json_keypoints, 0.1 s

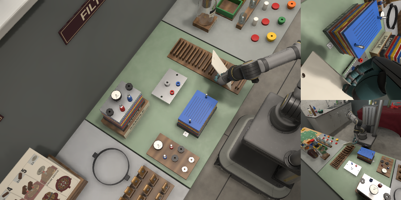R 396 33 961, 41 -58 -70, 40 81 -43, 0, tips 14 39 102, 18 51 106, 3 49 106. Base. Camera 220 682 2215, 28 -28 -92, -83 -56 -8
{"arm": {"points": [346.7, 102.7, 1045.3, 392.1, 25.0, 965.3, 400.1, 41.2, 956.6], "thumb": [14.2, 39.1, 101.8], "index": [18.4, 50.8, 105.7], "middle": [3.4, 48.9, 105.9]}, "base": [0.0, 0.0, 0.000]}

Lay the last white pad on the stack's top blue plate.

{"arm": {"points": [321.0, 135.7, 1023.7, 390.9, 56.7, 965.7, 393.6, 71.4, 952.4], "thumb": [14.9, 50.9, 96.2], "index": [18.0, 44.3, 103.3], "middle": [4.0, 42.9, 103.5]}, "base": [-0.1, 0.1, 0.000]}
